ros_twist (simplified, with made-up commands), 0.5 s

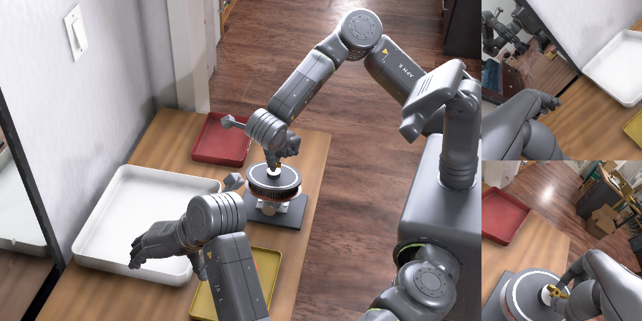R 459 -127 171, 0 0 -100, 0 -100 0, 4, tips 15 32 124, 16 58 125, 7 44 66, -10 40 59, -21 40 53. L 474 334 314, 0 0 -100, -100 0 0, 96, tips 15 12 123, 21 -106 124, 4 -106 125, -13 -107 122, -28 -104 102. Base. Camera 94 845 1153, 31 -66 -68, -91 -42 -1

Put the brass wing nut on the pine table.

right_twist: {linear: {x: 0.000, y: -0.131, z: 0.000}, angular: {x: 0.00, y: 0.00, z: 0.08}}
right_gripper: {position: 0.000}
right_thumb: {thumb_x: 0.000, thumb_y: 0.000, thumb_z: 0.000}
right_index: {index_x: 0.000, index_y: 0.000, index_z: 0.000}
right_middle: {middle_x: 0.000, middle_y: 0.000, middle_z: 0.000}
right_ring: {ring_x: 0.001, ring_y: 0.001, ring_z: -0.002}
right_little: {little_x: -0.001, little_y: 0.002, little_z: -0.002}
left_twist: {linear: {x: 0.000, y: 0.000, z: 0.000}, angular: {x: 0.00, y: 0.00, z: 0.00}}
left_gripper: {position: 0.096}
left_thumb: {thumb_x: 0.000, thumb_y: 0.000, thumb_z: 0.000}
left_index: {index_x: 0.000, index_y: 0.000, index_z: 0.000}
left_middle: {middle_x: 0.000, middle_y: 0.000, middle_z: 0.000}
left_ring: {ring_x: 0.000, ring_y: 0.000, ring_z: 0.000}
left_little: {little_x: 0.000, little_y: 0.000, little_z: 0.000}
cmd_vel: {linear: {x: 0.000, y: 0.000}, angular: {z: 0.000}}
